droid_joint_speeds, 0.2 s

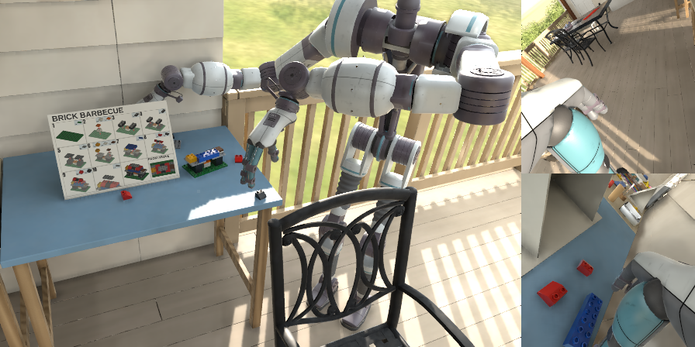R joints -11 42 45 85 39 -57 -10, 347 -912 844, -9 -19 -98, 88 -48 1, 78, tips 21 -9 153, 21 124 154, 9 54 93. L joints 107 18 -99 102 -123 80 -90, 682 -127 1126, 0 0 -100, -100 0 0, 119, tips 21 13 152, 30 -130 154, 6 -130 154. Torso joints 551. Base. Camera 1585 393 1803, -72 -42 -56, -54 84 7

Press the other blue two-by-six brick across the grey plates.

[0.00, 0.00, 0.00, 0.00, 0.00, 0.00, 0.00, 0.35, 0.000, 0.000, 0.000, 0.000, 0.000, 0.000, 0.000, 0.000, 0.000, 0.00, 0.00, 0.00, 0.00, 0.00, 0.00, 0.00, 0.00, 0.000, 0.000, 0.000, 0.000, 0.000, 0.000, 0.000, 0.000, 0.000, 0.000, 0.000, 0.000, 0.00]
